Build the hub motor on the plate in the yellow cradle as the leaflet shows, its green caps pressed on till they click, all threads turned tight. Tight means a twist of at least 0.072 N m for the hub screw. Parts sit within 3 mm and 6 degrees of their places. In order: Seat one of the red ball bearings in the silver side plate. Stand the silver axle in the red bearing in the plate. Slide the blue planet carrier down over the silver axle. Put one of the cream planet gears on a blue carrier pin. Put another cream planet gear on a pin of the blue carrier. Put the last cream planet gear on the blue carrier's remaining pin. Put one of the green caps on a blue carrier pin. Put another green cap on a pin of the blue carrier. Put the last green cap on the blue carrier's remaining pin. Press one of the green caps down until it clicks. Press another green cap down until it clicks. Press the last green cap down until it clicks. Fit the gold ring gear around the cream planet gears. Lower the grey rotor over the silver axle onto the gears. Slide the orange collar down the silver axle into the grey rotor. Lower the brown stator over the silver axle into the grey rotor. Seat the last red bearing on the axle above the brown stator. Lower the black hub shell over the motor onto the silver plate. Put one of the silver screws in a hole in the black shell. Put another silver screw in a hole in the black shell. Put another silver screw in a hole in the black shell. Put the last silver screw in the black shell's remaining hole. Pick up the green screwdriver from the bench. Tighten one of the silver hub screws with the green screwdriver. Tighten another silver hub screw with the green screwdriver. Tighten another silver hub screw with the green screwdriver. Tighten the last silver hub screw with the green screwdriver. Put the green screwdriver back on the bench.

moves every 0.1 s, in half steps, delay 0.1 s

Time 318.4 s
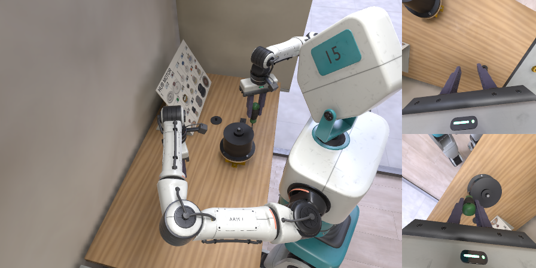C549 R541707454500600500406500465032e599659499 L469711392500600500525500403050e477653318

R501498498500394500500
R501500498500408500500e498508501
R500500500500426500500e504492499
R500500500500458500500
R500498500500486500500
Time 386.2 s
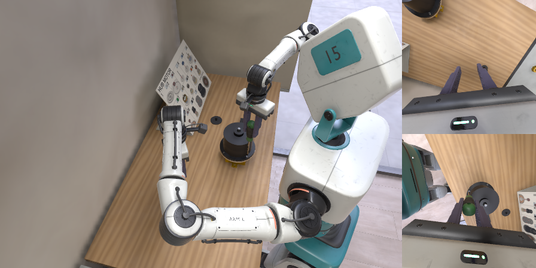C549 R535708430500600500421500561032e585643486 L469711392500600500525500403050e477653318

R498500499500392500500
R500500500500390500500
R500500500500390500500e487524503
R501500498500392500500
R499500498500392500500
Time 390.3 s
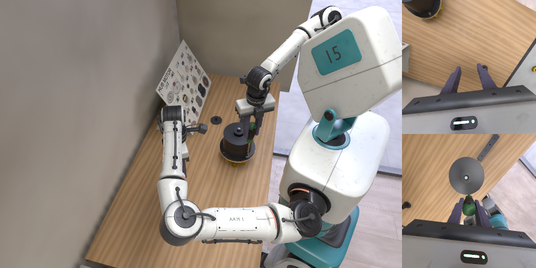C549 R535710430500600500598500518032e594619471 L469711392500600500525500403050e477653318

hold
hold
R500496500
R500488500500496500500
R500488500500470500500
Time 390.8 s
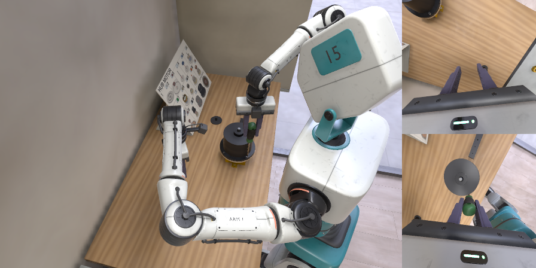C549 R535710430500600500600500499032e595618469 L469711392500600500525500403050e477653318

R500494500500440500500
R500500500500416500500e491526525
R499500502500400500500
R499500502500392500500
R500500500500392500500
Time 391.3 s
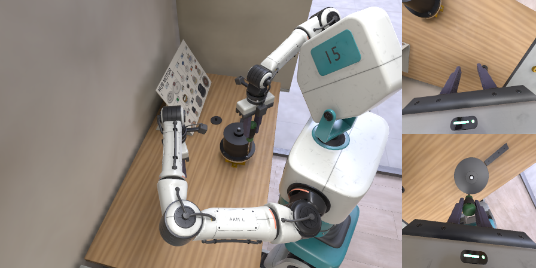C549 R535708430500600500582500557032e593623475 L469711392500600500525500403050e477654318

R500500500500392500500e487530523
R499500502500392500500
R499500502500392500500
R499500502500392500500
R500500500500392500500e488530515
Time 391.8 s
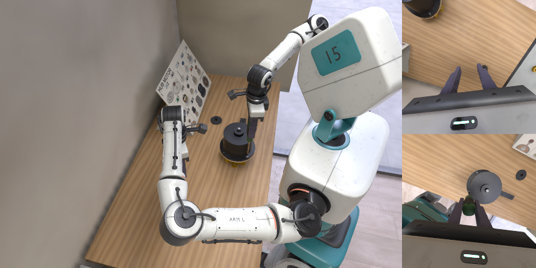C549 R535708430500600500492500600032e589633482 L469711392500600500525500403050e477654318

R500500500500392500500
R498500499500392500500
R498500499500392500500e485528510
R500500500500392500500
R501500498500392500500
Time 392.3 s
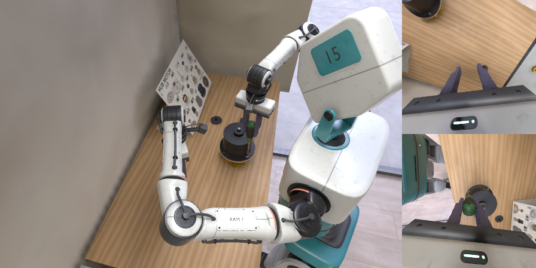C549 R535708430500600500410500543032e586642486 L469711392500600500525500403050e477653318

R498500499500392500500e486526505
R498500499500390500500
R501500498500390500500
R501500498502392501500e487524503
R501500498502392501500
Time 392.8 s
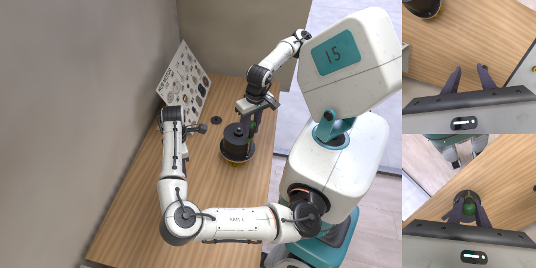C549 R535708430500600499417500444032e582650488 L469711392500600500525500403050e477654318

R501500498500394500500
R500500500501408498500e491516502
R500500500500428500500
R501500498500458500500
R500500500
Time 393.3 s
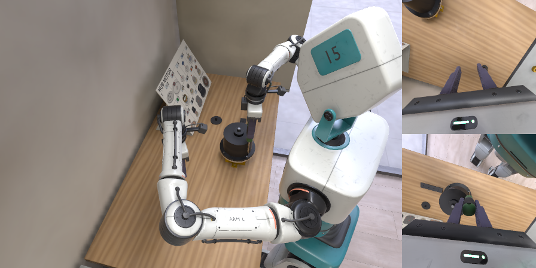C549 R535708430500600500493500400032e579656489 L469711392500600500525500403050e477653318

hold
hold
R500508500
R500514500500504500500
R500510500500528500500
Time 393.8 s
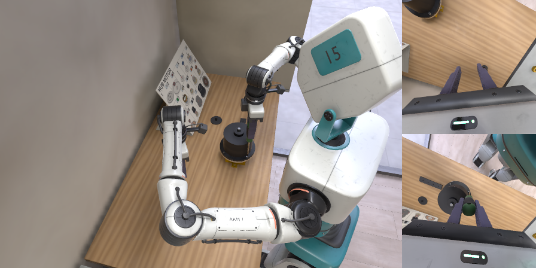C549 R535709430500600500499500400032e579656489 L469711392500600500525500403050e477653318

R500504500500556500500
R500504500500578500500
R500504500500594500500e511478499
R499504502498602499500
R501504502498604499500
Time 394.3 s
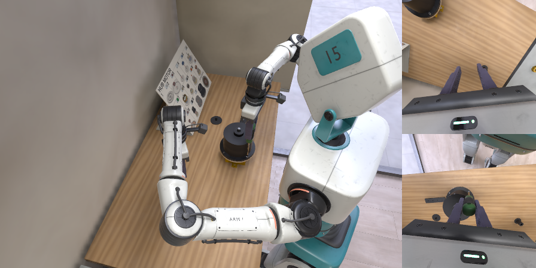C549 R535710430500600500445500416032e580653489 L469711392500600500525500403050e477654318

R502504501500602500500e513474497
R502504499500602500500
R500504500500602500500
R500504500500602500500
R502504501500604500500e513472491
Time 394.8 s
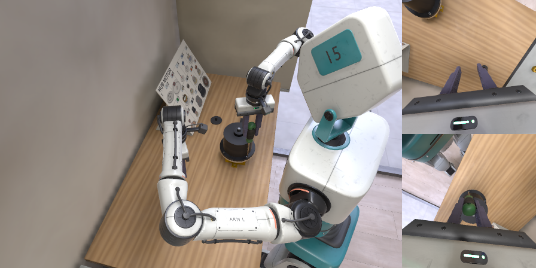C549 R535710430500600500400500498032e583647488 L469711392500600500525500403050e477653318

R502504501500604500500
R502504501500602500500
R502504501500602500500e513470489
R502504499500602500500
R501504498500600500500
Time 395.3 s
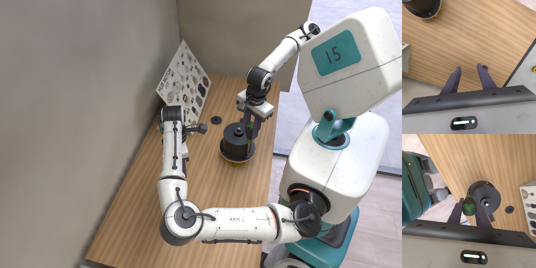C549 R535710430500600500443500582032e587639485 L469711392500600500525500403050e477654318

R501504498500586500500
R500504500498568499500e509476488
R500504500500552500500
R501504498500540500500
R500504500500524500500
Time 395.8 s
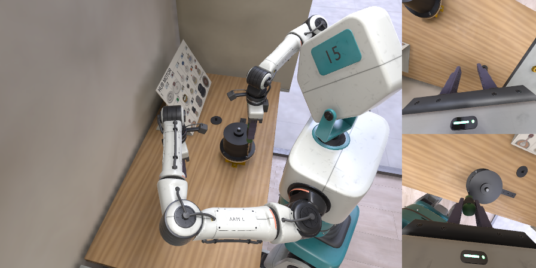C549 R535710430500600500512500599032e589632482 L469711392500600500525500403050e477653318

R500504500
hold
hold
R500484500 L508504508502500494504
R500464500 L516508517504500486500
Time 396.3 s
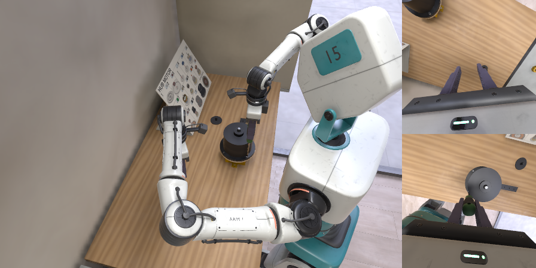C549 R535710430500600500521500598032e589632481 L469711392500600500525500403050e477653318

R500434500 L521508520506500477500
R501414496 L526506518510500470500
R502400492 L526506518511500466500
R505402491 L526506518510500465500
R500424494499498502500 L528506518510500465500
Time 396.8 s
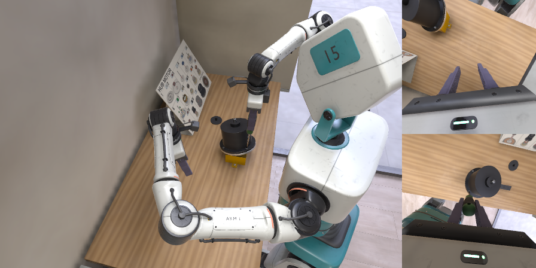C549 R535695431500600500522500598032e592628479 L475713397523597506525500403054e475658320

R491472495501496504500 L526508519510500465500
R472498490503490511500 L521506522510500465500e495524511
R458510478503484519500 L521504520510500465500
R446524471504480524500e484500489 L524502519510500465500
R435540466503478526500e477504492 L524502519510500465500
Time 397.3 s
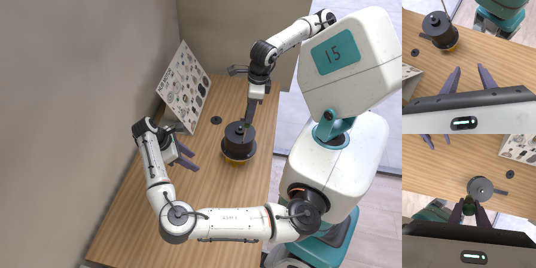C549 R530686427491600501515500599032e592625476 L482714402554583514525500403054e473666323

R426552461501476527500e469514493 L522504518510500465500
R424560459498476529500 L522502518511500468500
R428566460498476529500 L520502518509500475500
R435568464496476528500 L516504517505500483500
R452568472495478528500 L509504511
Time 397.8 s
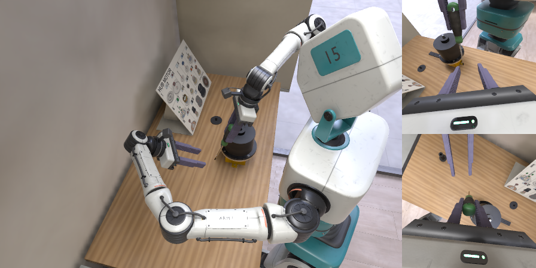C549 R510701417466594498492500600032e583629474 L488715407576561520525501403054e472675327

R466564480495480526500
R481550486495484519500 L502500501500500500500
R491538494496488514500
R498520499
hold
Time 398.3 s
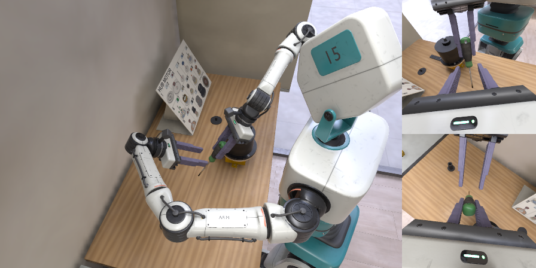C549 R502716412449585487475500597032e579637478 L489716409579558521525500403054e472677329

R500500500
R500500500
L502500501
L514510502
L528520505
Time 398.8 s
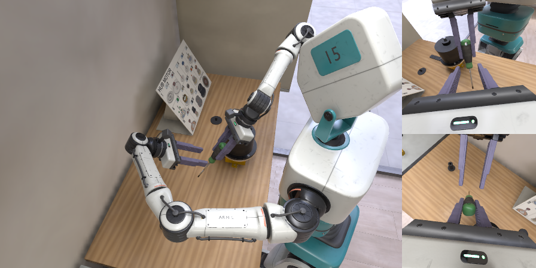C549 R502717412449585487475500597032e579638479 L489716409579558520525500403054e472677329

L537526510
L539528511
L533524509
L523518506
L512510503
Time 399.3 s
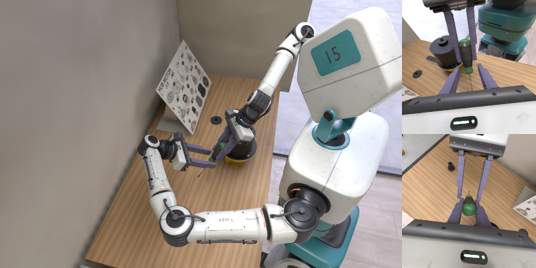C549 R502717412449585487475500597032e579638479 L499722411579558520525500403054e472680327

L504502501
hold
L500498500500500500460
L500500500500500500460
L500500500500500500460
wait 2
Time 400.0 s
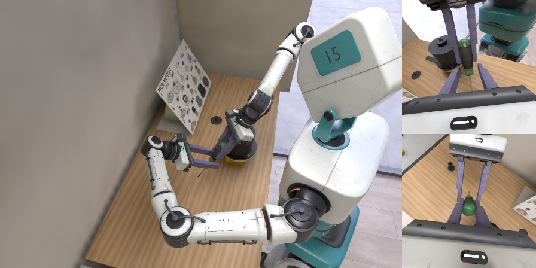C549 R502717412449585487475500597032e579638479 L500723411579558520525500403054e472680327

L500500500500500500463
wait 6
R500500500500500500518
hold
hold
hold
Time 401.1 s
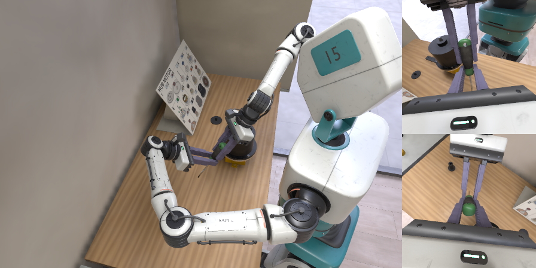C549 R502717412449585486475500597034e579638479 L500723411579558521525500403026e472680327

hold
hold
R506490502 L490504497499500504500e500492500
R515476504e506492500 L474514491497500510500e501488498
R525458507e533480507 L459524485495498517500e499486496
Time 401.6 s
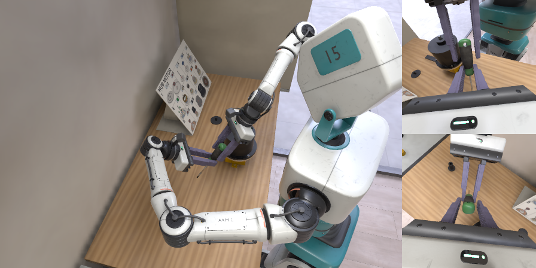C549 R503715412449585487475500597050e579637479 L498724411577560520525500403026e472680327

R533446509e549476509 L450532480493498527500e500482492
R535444510 L444532478491498533500e500480494
R527450507 L441532480490498535500e502476492
R516462517501500498500e530496512 L441536480490498535500
R505472535501500496500 L442536478490498535500e500486494
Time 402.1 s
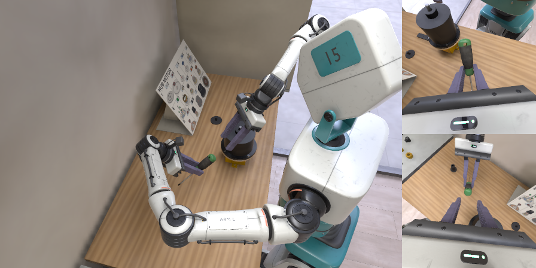C549 R510702415449585487475500597050e590632481 L484734405558580516527500404026e472675325

R495480557502500494500 L442536478490498537500e500490494
R493494577503500490500 L446542479488498536500e501490496
R491498593504500486500 L445538481489498534500e502484499
R493502602505500483500 L445540481490500535500e501492496
R494506606505500481500 L447542481490500535500e500494500
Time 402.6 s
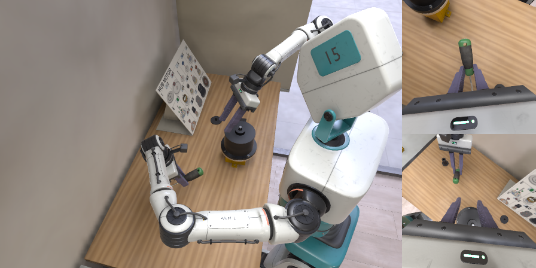C549 R509698435457589488475500597050e597637488 L468744400527596508528500404026e472671323

R494510606506500479500 L453546483489498534500
R493512608509500475500 L462548486490498530500
R493510608509500475500 L475544491494500521500
R494512606509500475500 L487542494497500512500
R494514606509502475500 L494538498
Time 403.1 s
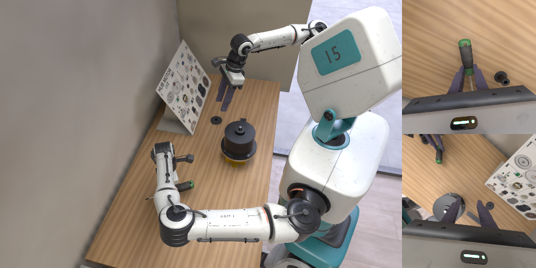C549 R508701464478597493474501597050e596643491 L457757396501600500529500404026e472671324

R494516606508502477500 L498534499
R494520604507500481500 L501526498
R493522595508500486500 L502518499
R494524583507500489500
R495526565505500491500
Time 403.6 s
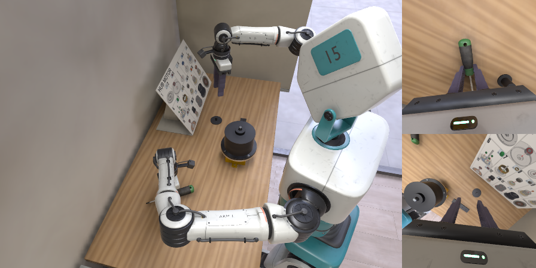C549 R507706492496600498475501597050e585647489 L457764396500600500529500404026e472675325

R495528540504500495500
R497522520
hold
R499500504
hold
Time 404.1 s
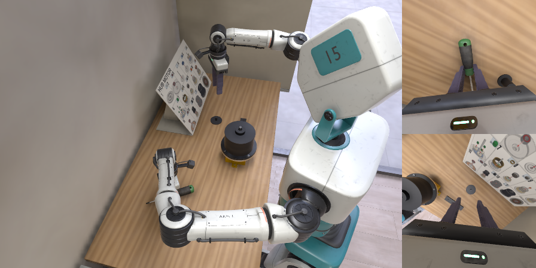C549 R507711500500600500475500597050e580651488 L457764396500600500529500404026e472675325

R498500499
hold
L500502500500500500528
hold
hold
hold
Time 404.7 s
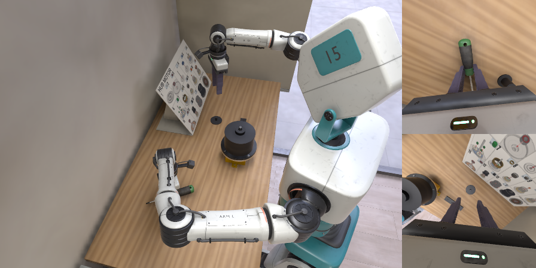C549 R506711500500600500475500597050e580651488 L457764396501600500529500404034e472675325

hold
hold
L500496500
L500480500
L499460502
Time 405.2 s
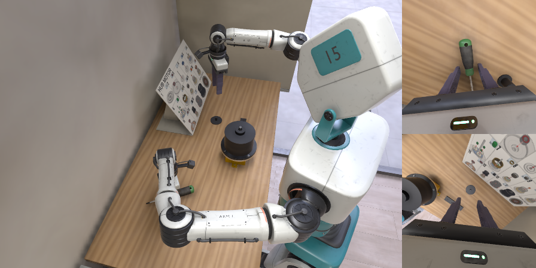C549 R506711500500600500475500597050e580651488 L457763396500600500529500404054e472675325

L499440502e502466499
L499424504
L497412510
L496408514
L495414517
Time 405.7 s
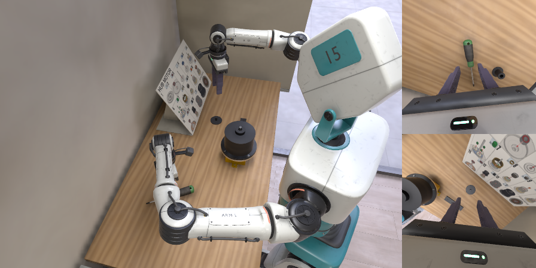C549 R506711500500600500475500597050e580651488 L457744397500600501529500404054e473667324

L496426515
L496444514
L497462512
L498480506e504482507
Le502492501
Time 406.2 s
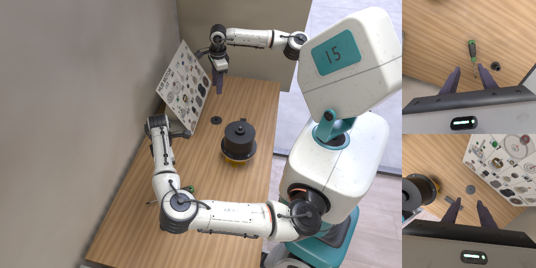C549 R506711500500600500475500597050e580651488 L456727401500600500529500404054e474660328

hold
R500500500501500498500
hold
hold
hold
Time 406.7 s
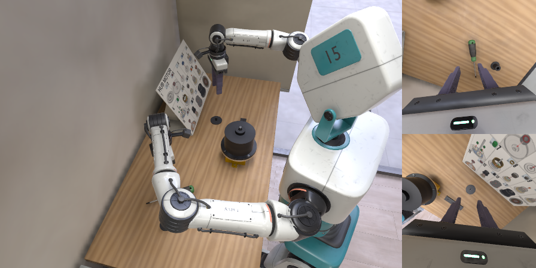C549 R506711500500600500475500597050e580651487 L456727401500600500529500404054e474659328

hold
hold
hold
hold
hold
